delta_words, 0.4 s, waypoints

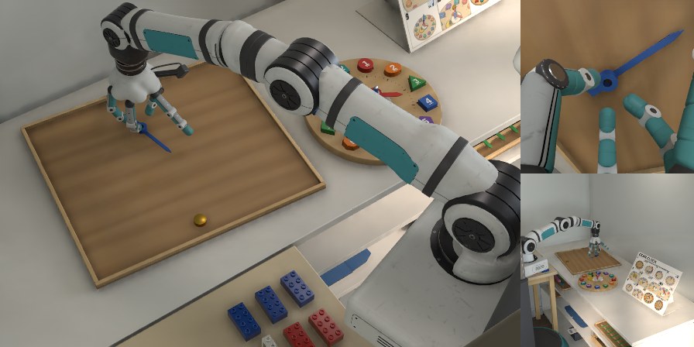R -235 1268 1131, 1 100 0, -69 0 -72, 33, tips 0 -24 146, 113 -37 129, 15 20 146, -14 20 147, -113 -36 129. Base. Camera 1316, 1 79 61, 100 -2 0

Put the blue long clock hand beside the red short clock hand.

R down 28 ccw 1 close 5t500502500i499500501m498499501r502498500l500499500 B500500500
